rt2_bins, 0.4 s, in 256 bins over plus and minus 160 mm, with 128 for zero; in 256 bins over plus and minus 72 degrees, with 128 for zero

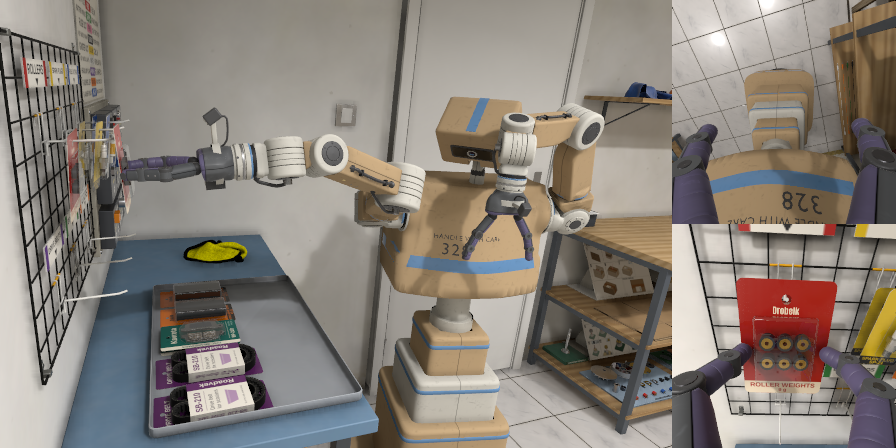R 462 -758 430, 20 -98 -9, -98 -20 0, 66, tips 0 -39 146, 0 43 147. L 281 -42 238, 0 0 -100, 0 -100 0, 126, tips 0 75 146, 0 -74 147. Base. Camera 1189 -555 566, -95 15 -28, 13 99 7

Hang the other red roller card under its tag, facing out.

0 133 106 124 122 127 128 152 128 128 128 128 128 128 128 128 128 128 128 128 0 128 128 128 128 128 128 128 128 128
